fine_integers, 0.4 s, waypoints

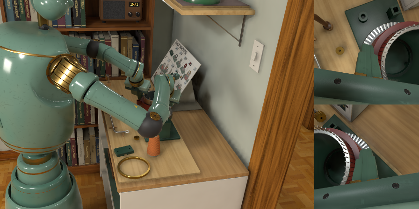R 583 -189 140, 53 36 -77, 55 -83 -1, 0. L 497 -61 141, 38 31 -87, 57 -82 -4, 0. Base. Camera -321 -1240 882, 54 69 -48, 80 -59 6
58275,-18900,13978,-26578,-8002,-9618,0,49674,-6062,14098,-27456,-8400,-6982,0,0,0,0

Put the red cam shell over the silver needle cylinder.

57784,-18304,13375,-26374,-8064,-9484,0,49753,-6331,13544,-27533,-8431,-7140,0,1,1,-1
